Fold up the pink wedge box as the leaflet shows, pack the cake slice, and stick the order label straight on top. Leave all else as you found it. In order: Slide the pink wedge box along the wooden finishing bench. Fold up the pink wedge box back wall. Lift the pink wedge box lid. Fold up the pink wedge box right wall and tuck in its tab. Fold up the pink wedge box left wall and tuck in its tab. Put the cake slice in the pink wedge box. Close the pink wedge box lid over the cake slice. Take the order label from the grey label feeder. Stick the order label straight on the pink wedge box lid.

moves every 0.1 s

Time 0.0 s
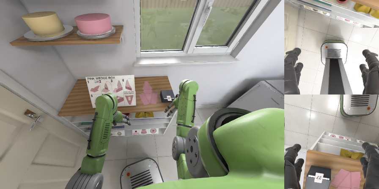C550 R566657339500600500405500470126t518426647i518574647m482574647r482426647e549617267 L463651309500600500595500530126t518574647i518426647m482426647r482574647e453615237

R500499499 L500500499
B502501497
B506504488
L499499499 B512507475
R498500500 B518510463
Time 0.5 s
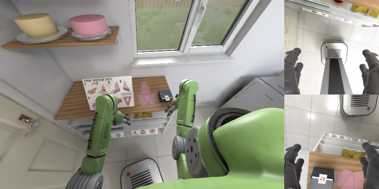C550 R566656339500600500405500469126t518426647i518574647m482574647r482426647e548617268 L463651309500600500595500530126t518574647i518426647m482426647r482574647e453615237

B523513453
B528515444
B532517436
B535518430
B536519426
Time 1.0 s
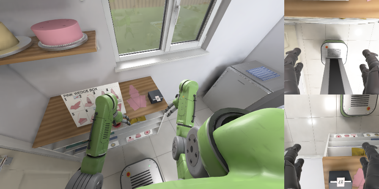C550 R566656339500600500405500470126t518426647i518574647m482574647r482426647e549617267 L463651309500600500595500530126t518574647i518426647m482426647r482574647e454615238

B537519424
B538520424
B537519427
B534518431
B531516436
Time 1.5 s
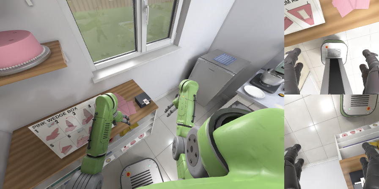C550 R567657338500600500405500470126t518426647i518574647m482574647r482426647e549617267 L463651309500600500595500530126t518574647i518426647m482426647r482574647e454615237

B527515444
B522512454
B517510465
B512507477
B505503489
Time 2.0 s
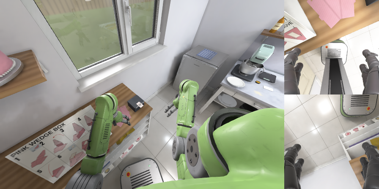C550 R567657338500600500405500470126t518426647i518574647m482574647r482426647e549616266 L464651308500600500595500530126t518574647i518426647m482426647r482574647e454615236

hold
hold
hold
hold
hold
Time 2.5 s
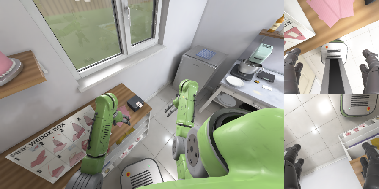C550 R566657339500600500405500469126t518426647i518574647m482574647r482426647e548617267 L463651309500600500595500530126t518574647i518426647m482426647r482574647e453615238

hold
hold
hold
hold
R484504514502498501500t500504500i500496500m500496500r500504500 L497503506500482500500t500496500i500504500m500504500r500496500
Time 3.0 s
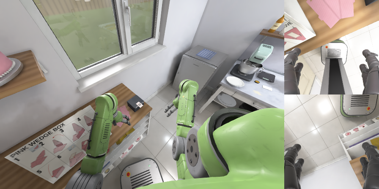C550 R566657339500600500405500469126t518426647i518574647m482574647r482426647e548617267 L463651309500600500594500534126t518574647i518426647m482426647r482574647e453615237

R468509530504496502500t500509500i500491500m500491500r500509500 L494507515500463500500t500490500i500510500m500510500r500490500
R461511536505495503500t500512500i500489500m500489500r500512500e499510513 L492509520500457500500t500488500i500512500m500512500r500488500e500507517
R461511537506495503500t500510500i500489500m500489500r500511500e498503507 L492510519500457500500t500490500i500511500m500511500r500489500e500502514
R461511536506496503500t500507500i500489500m500489500r500511500e497500507 L492509517501457500500t500493500i500511500m500511500r500489500e499501513
R462509534506496503500t500505500i500489500m500489500r500511500 L493507516501457501500t500495500i500511500m500511500r500489500e499500513
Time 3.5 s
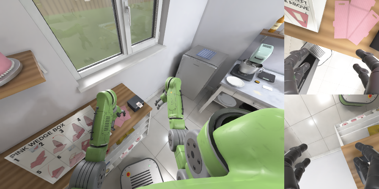C550 R545663359495599509408499461100t518441647i518557647m482557647r482443647e547619276 L459656319500600499540501592099t518559647i518443647m482443647r482557647e453617245

R462509533506495503500t500505500i500489500m500489500r500511500e496504513 L493507515501457500500t500495500i500511500m500511500r500489500e499498513
R460510531506495503500t500506500i500489500m500489500r500511500e496499509 L493508516501457500500t500494500i500511500m500511500r500489500e499502515
R456512518506495504500t500507500i500489500m500489500r500511500 L493508517501457500500t500493500i500511500m500511500r500489500
R455514501507494504500t500508500i500489500m500489500r500511500 L492509518501457500500t500492500i500511500m500511500r500489500
R462512479507495504500t500509500i500489500m500489500r500511500 L492508517501457500500t500491500i500512500m500512500r500488500
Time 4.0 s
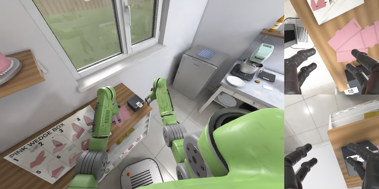C550 R522669368488598518412499452073t518452647i518540647m482540647r482460647e542620282 L455661329500600499460501592073t518548647i518460647m482460647r482540647e453619254

R469511460506496503500t500509500i500495500m500495500r500505500 L492508516501457500500t500491500i500512500m500512500r500488500
R474509451505496503500t500509500i500495500m500495500r500505500 L493507515501457501500t500491500i500512500m500512500r500488500
R475509450504496503500t500509500i500496500m500496500r500503500 L494507516501457501500t500491500i500512500m500512500r500488500
R476510451503496502500t500503499i500493499m500493499r500506499 L493508517501457500500t500488500i500513500m500513500r500487500
R476510453503496502500t500512497i500480495m500480495r500520495 L493509518501457500500t500488500i500513500m500513500r500487500
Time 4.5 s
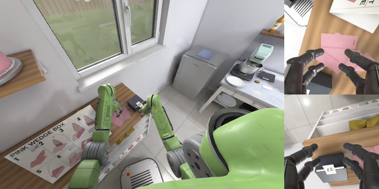C550 R508675343483595526416500446052t518463647i518531647m482531647r482468647e545627258 L451665340500600499405500532039t518533647i518478647m482478647r482522647e452624265

R476510453503497503500t500504500i500500499m500500499r500501500 L493509518501457500500t500487500i500513500m500513500r500487500
R477510452503497503500i500505501m500505501 L493508518501457500500t500487500i500506500m500506500r500494500
R477510452503496502500r500490502 L493508517501457500500t500487499i500506499m500506499r500494499
R477509451503496502500 L493508516501457500500t500492499i500503499m500503499r500497499
R477509451503496503500r500498500 L493508516501457500500t500494497i500514495m500514495r500486495
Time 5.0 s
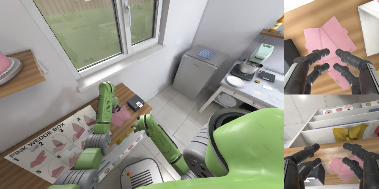C550 R495680317478593531419500441049t518467647i518533647m482533647r482467647e557628241 L448671350500600499412500453010t518515646i518489646m482489646r482511646e450626274

R478509455503497503500 L493507516501460500500t500499500i500502500m500501500r500498500
R486506473502498502500 L496504510501475500500t500497501i500499501m500499501r500501501
R495503490 L499501502501491500500t500499502
Lt500499500i500500499m500501500r500499500
Lt500498500i500499500m500499500r500501500
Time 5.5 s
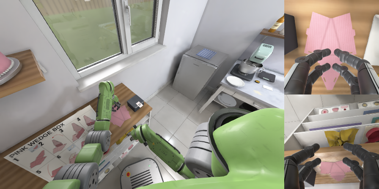C550 R490682308475591532421500439050t518467647i518533647m482533647r482467647e566628239 L446672353500600500430500428005t518512646i518491646m482491646r482509646e449626278

R500499499
hold
hold
R499499499 L500499498
hold
hold
